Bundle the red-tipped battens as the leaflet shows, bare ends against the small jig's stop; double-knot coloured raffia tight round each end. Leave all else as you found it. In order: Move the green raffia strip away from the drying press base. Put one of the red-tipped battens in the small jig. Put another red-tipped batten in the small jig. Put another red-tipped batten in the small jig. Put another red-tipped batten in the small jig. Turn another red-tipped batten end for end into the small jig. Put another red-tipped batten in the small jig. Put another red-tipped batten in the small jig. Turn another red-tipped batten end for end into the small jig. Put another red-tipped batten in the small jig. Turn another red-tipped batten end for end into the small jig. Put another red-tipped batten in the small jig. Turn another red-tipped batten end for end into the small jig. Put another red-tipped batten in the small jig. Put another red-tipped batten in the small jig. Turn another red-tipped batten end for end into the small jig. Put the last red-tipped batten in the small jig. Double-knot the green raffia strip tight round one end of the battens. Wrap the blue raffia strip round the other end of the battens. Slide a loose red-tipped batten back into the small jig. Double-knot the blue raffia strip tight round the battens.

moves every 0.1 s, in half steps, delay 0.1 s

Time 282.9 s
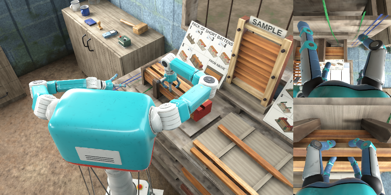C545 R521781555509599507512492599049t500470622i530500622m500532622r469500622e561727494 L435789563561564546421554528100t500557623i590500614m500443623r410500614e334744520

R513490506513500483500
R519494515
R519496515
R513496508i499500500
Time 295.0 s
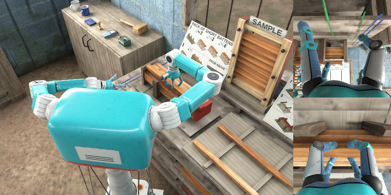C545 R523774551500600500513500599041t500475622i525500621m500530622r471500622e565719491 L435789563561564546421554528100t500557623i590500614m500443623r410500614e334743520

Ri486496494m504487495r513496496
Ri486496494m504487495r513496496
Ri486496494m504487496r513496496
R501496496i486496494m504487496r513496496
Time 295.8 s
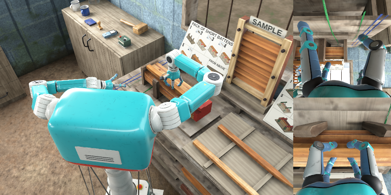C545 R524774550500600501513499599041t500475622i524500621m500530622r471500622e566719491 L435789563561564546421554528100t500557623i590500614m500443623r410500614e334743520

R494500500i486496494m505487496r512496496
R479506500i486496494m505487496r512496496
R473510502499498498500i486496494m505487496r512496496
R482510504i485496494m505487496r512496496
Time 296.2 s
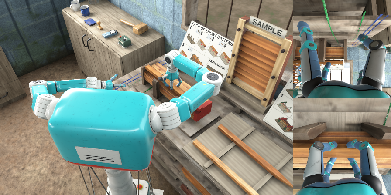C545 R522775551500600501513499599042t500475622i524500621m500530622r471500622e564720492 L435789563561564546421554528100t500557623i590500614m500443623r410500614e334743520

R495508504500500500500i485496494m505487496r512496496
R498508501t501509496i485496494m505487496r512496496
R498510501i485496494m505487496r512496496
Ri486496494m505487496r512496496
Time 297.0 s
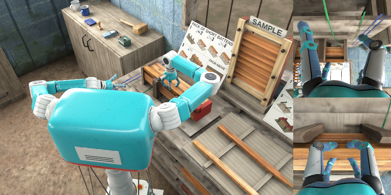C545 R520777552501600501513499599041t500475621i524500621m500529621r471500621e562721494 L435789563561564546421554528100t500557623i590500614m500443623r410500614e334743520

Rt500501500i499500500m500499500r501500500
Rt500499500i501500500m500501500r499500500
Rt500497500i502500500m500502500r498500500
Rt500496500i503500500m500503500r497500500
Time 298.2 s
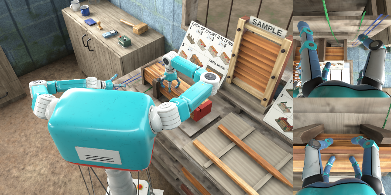C545 R519778552500600500513500599061t500463624i538500623m500537623r464500623e562721494 L435789563561564546421554528100t500557623i590500614m500443623r410500614e334743520

hold
hold
R499486498t500508499i493500500m500493500r507500500 L497498490497500505500t500492500i506500495m500507500r493500494
R499468498t500512499i488500500m500488500r512500500 L494498481494500508500t500487500m500512500
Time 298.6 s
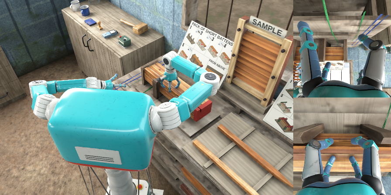C545 R519778552500600500513500599060t500463624i537500623m500537623r464500623e562721494 L435789563561564546421554528100t500557623i590500614m500443623r410500614e334743520

R499448498t500508500i491500500m500491500r508500500e506468498 L488500470490500514500m500512500
R497438490t500504499i494500498m500494498r507500498 L485500461485500519500t500493500m500512497
R490448468500508500500t500502500i497500500m500498500r503500500 L485500454484500522500t500497500m500512493
R481470441500514500500t500503499i495500499m500496499r505500499 L484502451482502523500t500497499i501500499m500513489
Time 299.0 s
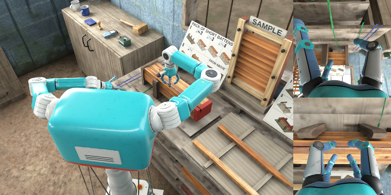C545 R519767550500600500513500599040t500473623i527500622m500527622r474500622e563716494 L432790556552575540415547524073t500544623i595500609m500458622r406500610e334739521

R474492424500518500500t500508498i489500497m500489497r511500497 L483504447479502526500t500494496m500512491
R469508417500520500500t500501500i499500500m500499500r501500500 L481502447479500526500t500491493m500511494
R469514417500522500500t500505499i493500498m500494498r507500498 L481502447481500525500t500488489m500511497
R469514417498522501500t500497501i504500502m500504502r495500502 L483502447481502525500t500489492m500511499
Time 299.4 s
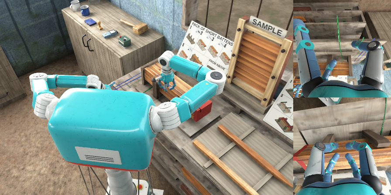C545 R513767534500600501527499596030t500478622i521500621m500521621r480500621e568715489 L428791545537589528407533519050t500536618i595500610m500472612r405500610e336734524

R469514417498520501500 L483504447481502525500t500492495
R469516417500520500500t500496502i505500502m500504502 L483504447479500528500t500495499m500505500
R469516416500522500500t500498501 L482504449479500528500t500495500m500505500
R469514416498522501500 L482502449481502525500t500495500
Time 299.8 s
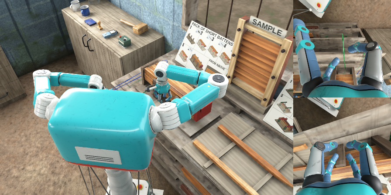C545 R505770517501600501542499591035t500475623i524500623m500524623r476500623e570718486 L423793533518597514403516516031t500526611i595500610m500481611r405500610e341732528

R469514417498520501500 L481504447481500525500t500495500
R473514423500520500500 L484504451482500523500t500494500m500501500
R484508451 L490502470488500514500t500495500
Lt500495500
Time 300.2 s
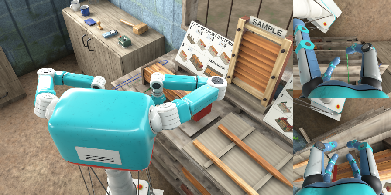C545 R499774500500600501555499584036t500475623i525500623m500524623r476500623e570722486 L419794522501600501401501515022t500519612i595500610m500484611r405500610e346731530

R497498499 Lt500499498i501500499m500503498r499500499
Lt500498500i502500498m500500499r498500498
L499496498t500499500m500499500
R499488498e501490497 L499488498m500499501e503490501
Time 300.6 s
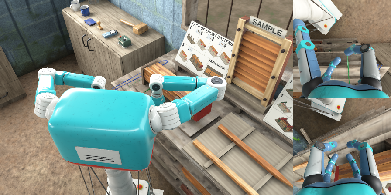C545 R499774499500600500555499583036t500475623i525500623m500524623r476500623e569722486 L418794522500600500401500515018t500517611i595500610m500486610r405500610e347731530

R499472498e501478497 L500472500e501480497
R500458500e501470496 L500458500e501470496
R499448498e501464496 L499448498e501464496
R499442498e499458498 L499442498e499462498
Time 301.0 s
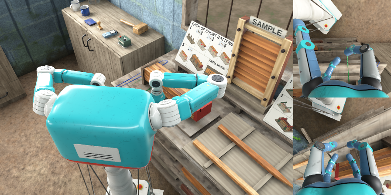C545 R499767500500600500555500583036t500475623i525500623m500524623r476500623e569718486 L418787522500600500401500515018t500516611i595500610m500484611r405500610e347727530

R499450498e499464498 L499450498e501466497
R499456498e499468498 L499456498e501468497
R499460498e499468498 L501460497e501468497
R499462498e501470496 L499462498e501470497
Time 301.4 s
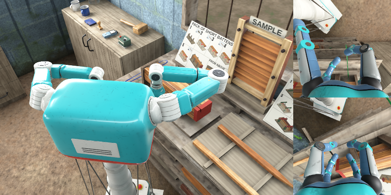C545 R499757499500600500555500583036t500475623i525500623m500524623r476500623e569710486 L418777522500600500401500515018t500516611i595500610m500485611r405500610e347719529

R499472498e500478494 L499472498e500478494
Re501492496 Le501492496
hold
hold
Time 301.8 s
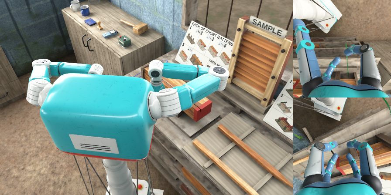C545 R499753499500600500555500583036t500475623i525500623m500524623r476500623e569705485 L419773522500600500401500515018t500516611i595500610m500485611r405500610e347714528

R500494500
hold
B500500501
B500500506
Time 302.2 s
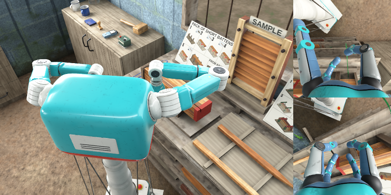C545 R499753499500600500555500583036t500475623i525500623m500524623r476500623e569705485 L418773522500600500401500515018t500516611i595500610m500485611r405500610e347714528

B500500516
B500500529
B500501539
L497496499 B500502547
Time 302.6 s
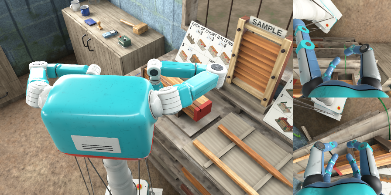C545 R496753503500600500550499586036t500475623i525500623m500524623r476500623e567705491 L414772520500600500400500509018t500516611i595500610m500485611r405500610e343714524

R499498503 L498498501 B500504556
B500505564
B501506570
B501509574
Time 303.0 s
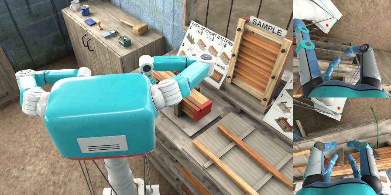C545 R485753511500600500535500594036t500475623i525500623m500524623r476500623e559705510 L402772515500600500400500492018t500516611i595500610m500485611r405500610e332714507

B501511575
L498498501 B500513575
B499515573
B499518570
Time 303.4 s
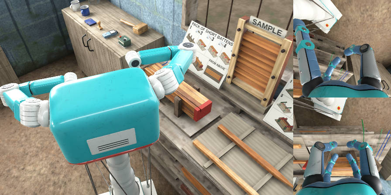C545 R471753521500600500514500599036t500475623i525500623m500524623r476500623e540705538 L388772507500600500404500472018t500516611i595500610m500485611r405500610e321714481

R499498498 B498521567
B498524561
B497526559
B497528550
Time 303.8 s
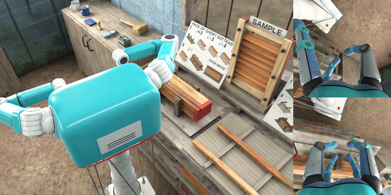C545 R454753527500600500493500600036t500475623i525500623m500524623r476500623e518705558 L377772496500600500412500452018t500516611i595500610m500485611r405500610e316714456

B497530541
B497532534
B496534523
R504496499 B496535515
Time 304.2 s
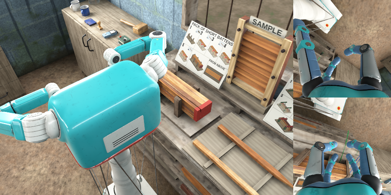C545 R442753529500600500479500598036t500475623i525500623m500524623r476500623e502705569 L370773488500600500420500440018t500516611i595500610m500485611r405500610e316714441

B498535512
B505536508
B515536499
R495500504 L496500506 B526535485
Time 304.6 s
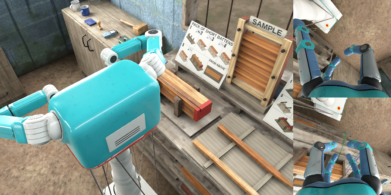C545 R438752530500600501474499597036t500475623i525500623m500524623r476500623e495705573 L368772485500600501423500436018t500516611i595500610m500485611r405500610e315714435

B536534480
B545533479
B553532478
B560531478
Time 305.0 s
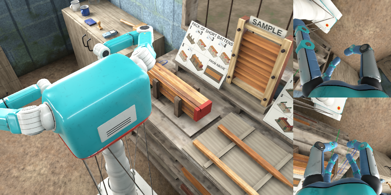C545 R426752544500600501473499596036t500475623i525500623m500524623r476500623e484705585 L356772498500600500424500435018t500516611i595500610m500485611r405500610e306714446

B564530478
B567529478
R502498499500502500500 B568528478
B567527478
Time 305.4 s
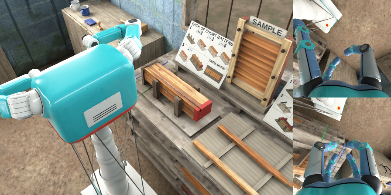C545 R408753565500600500473500596036t500475623i525500623m500524623r476500623e467705606 L338772520500600500424500435018t500516611i595500610m500485611r405500610e289714467

B565526478
B561525478
B555524477
B547523477
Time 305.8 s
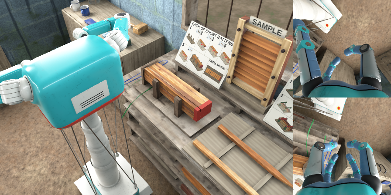C545 R390753586500600500474500597036t500475623i525500623m500524623r476500623e449705628 L320772541500600500424500435018t500516611i595500610m500485611r405500610e271714488

B539523477
B529522477
B519522476
hold
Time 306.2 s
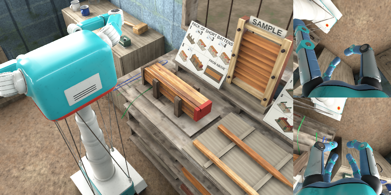C545 R381753597500600500474500597036t500475623i525500623m500524623r476500623e438705640 L311772551500600500424500435018t500516611i595500610m500485611r405500610e260714500

B503522473
B500520483
B500520482
B500519479
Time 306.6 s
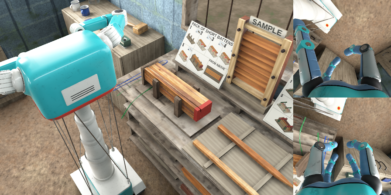C545 R385753598500600501480499598036t500475623i525500623m500524623r476500623e443705639 L313772556500600500420500440018t500516611i595500610m500485611r405500610e258714508

B500519470
B499518465
L504498499 B499516462
B499515458
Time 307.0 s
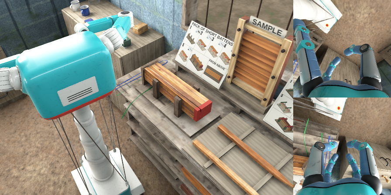C545 R392753597500600501489499599036t500475623i525500623m500524623r476500623e453705632 L316772562500600500415500448018t500516611i595500610m500485611r405500610e257714519

B500514449
R502498499 B500513442
L502496499 B499511436
R502498499 L502496499500502500500 B499509434
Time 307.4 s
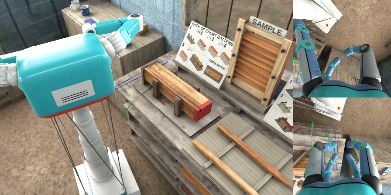C545 R404753594500600500505500600036t500475623i525500623m500524623r476500623e469705621 L324772572500600500408500462018t500516611i595500610m500485611r405500610e259714537

B499506432
R500498500 B499504426
B499502422
L502498499 B500500421
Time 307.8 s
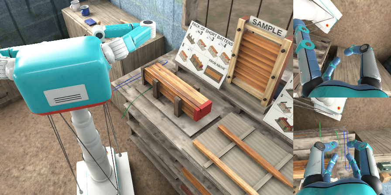C545 R417753588500600500523499597036t500475623i525500623m500524623r476500623e488705600 L334772581500600500402500480018t500516611i595500610m500485611r405500610e265714562

L502498499 B500497420
B501495417
R502498499 B501492415
B501490415
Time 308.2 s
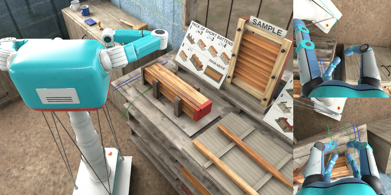C545 R435753576500600500548499588036t500475623i525500623m500524623r476500623e504705572 L353772592500600500400500507018t500516611i595500610m500485611r405500610e279714588

B502487417
B502484421
B501481426
B500479428
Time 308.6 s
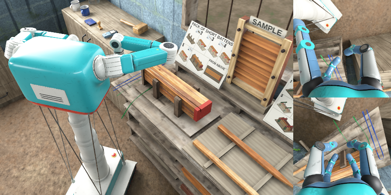C545 R448753562500600500569500572036t500475623i525500623m500524623r476500623e514705539 L373772598500600500405500533018t500516611i595500610m500485611r405500610e300714614

B500476430
B500474431
L502498499 B500471434
B500469440
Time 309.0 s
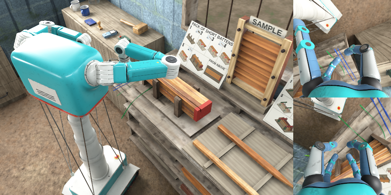C545 R456753547500600500584499554036t500475623i525500623m500524623r476500623e515705510 L392772600500600500416500554018t500516611i595500610m500485611r405500610e325714632

B499466447
B499464456
B498462458
R502498499 B498460464
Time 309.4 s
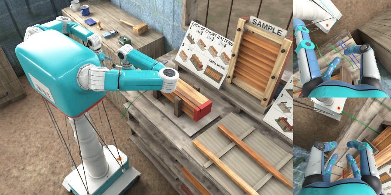C545 R461753534501600500593499537036t500475623i525500623m500524623r476500623e512705486 L407772598500600500427500569018t500516611i595500610m500485611r405500610e349714643

B497458468
B497457473
B497455478
B496454484
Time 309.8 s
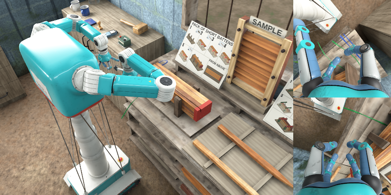C545 R463753527501600500596499526036t500475623i525500623m500524623r476500623e507705471 L417772596500600500436500576018t500516611i595500610m500485611r405500610e365714648

B496453490
B496453488
B498452491
B507452493
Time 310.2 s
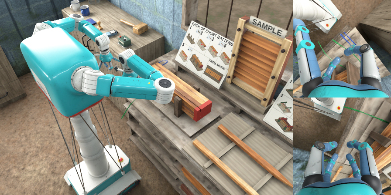C545 R463753525501600500597499524036t500475623i525500623m500524623r476500623e506705468 L418772596500600500437500578018t500516611i595500610m500485611r405500610e369714649

B521452503
R508500506 L506500504501498502500 B530453518
R506500511 B527454521
B514454522
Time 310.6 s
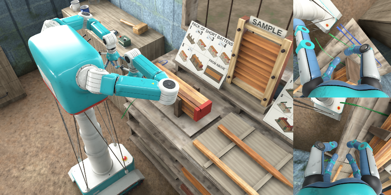C545 R472753528500600500598500520036t500475623i525500623m500524623r476500623e510705467 L431773600500600500440500580018t500516611i595500610m500485611r405500610e382714654

hold
R484492490502498499500 L484494490
R494496496
hold
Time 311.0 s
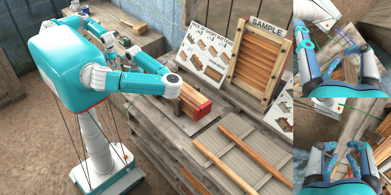C545 R471752531501600500597499525036t500475623i525500623m500524623r476500623e516705475 L426772601501600500436500577018t500516611i595500610m500485611r405500610e377714654

hold
hold
hold
hold
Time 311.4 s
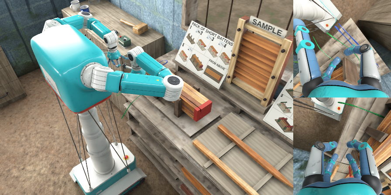C545 R474753531500600500597500524036t500475623i525500623m500524623r476500623e515705472 L430772602500600500438500578018t500516611i595500610m500485611r405500610e382714655

hold
L511540494 B500500500
L521580487500502500500
L525596481
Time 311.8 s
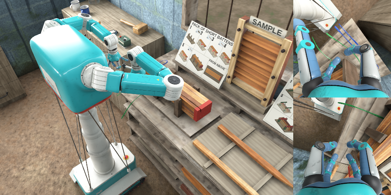C545 R473753531500600500597500525036t500475623i525500623m500524623r476500623e516705473 L430779601500600500437500577018t500516611i595500610m500485611r405500610e381716654

R499498496 L526594483500502500500
L526592483
L525588486499502498500
L520570489
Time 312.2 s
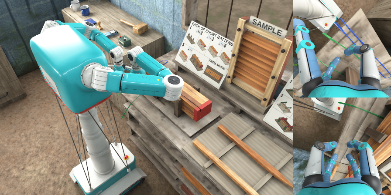C545 R473753531500600500597500525036t500475623i525500623m500524623r476500623e516705473 L436800597499600500438500578018t500516611i595500610m500485611r405500610e385728646

L514548491
L506524494
hold
hold
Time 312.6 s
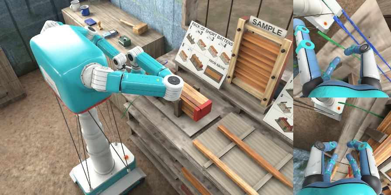C545 R473753531500600500597500525036t500475623i525500623m500524623r476500623e516705473 L439809595500600500439500579018t500516611i595500610m500485611r405500610e387734641

L498496501
L498502501
L502528493500488500500
L505552488500480500500
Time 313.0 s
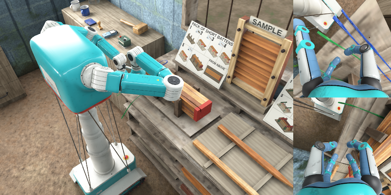C545 R473753531500600500597500524036t500475623i525500623m500524623r476500623e515705472 L439810596500600500438500578018t500516611i595500610m500485611r405500610e387734641

L503550491500484500500
L501538497
R498496501 L498526501
L497518499
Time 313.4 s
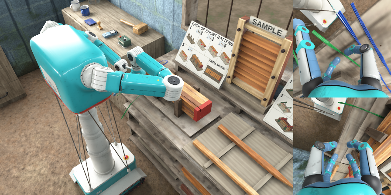C545 R473753531500600500597500524036t500475623i525500623m500524623r476500623e515705472 L440821594500600500431500572018t500516611i595500610m500485611r405500610e387740635

L499512498
L500508500r498500498
L498508501m500499501r498500498
hold
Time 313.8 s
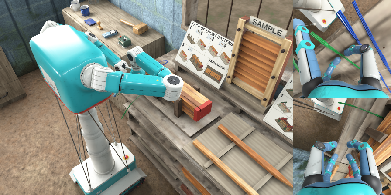C545 R473752531500600500597500524036t500475623i525500623m500524623r476500623e515705473 L440822594500600500431500572016t500515610i595500610m500486610r404500609e387741634

Lt500501502m500498502r498500497
hold
Lt500498502i501500499m500502502r499500499
Lt500497502m500503502
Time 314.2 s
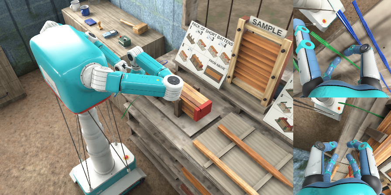C545 R473753531500600500597500524036t500475623i525500623m500524623r476500623e515705473 L440822594500600500431500572016t500515610i595500610m500486610r404500609e387741634

Lr499500499
Lt500497501i502500498m500504501
R500498500 Lt500497501m500504501
Lt500497501m500504501
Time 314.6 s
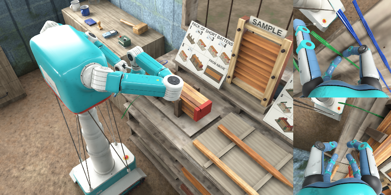C545 R473753531500600500597500524036t500475623i525500623m500524623r476500623e515705473 L440822594501600500431501572009t500511610i594500610m500489610r404500609e387741634

Lt500497501m500503501
Lt500497502m500503502
Lt500497502m500503502
Lt500497502m500503502
